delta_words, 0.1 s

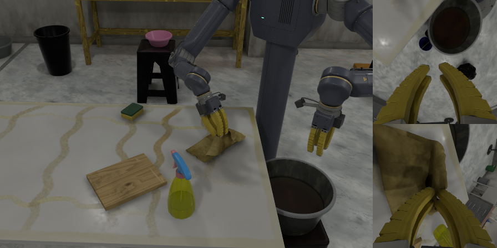R 143 830 1108, 41 81 -42, 56 -59 -58, 1. L 431 714 882, 0 100 0, 64 0 77, 21. Camera 902, 0 57 82, 100 0 0

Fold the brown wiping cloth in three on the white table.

R left 18 down 8 away 19 tipnear 6 tipright 6 open 1 L right 0 tipaway 0 close 1
